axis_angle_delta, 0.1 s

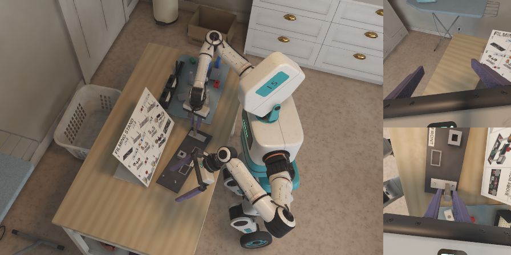R 349 -206 119, 0 0 -100, 83 -56 0, 28. L 481 256 389, 75 8 -66, 10 -100 0, 128. Base. Camera 507 923 1780, -7 -56 -83, -100 10 2

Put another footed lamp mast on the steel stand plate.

right position: 0.0 0.0 2.6; rotation: 0.75 -0.65 0.10 0.1
left position: 0.0 0.0 0.0
base: 0.0 0.0 0.0
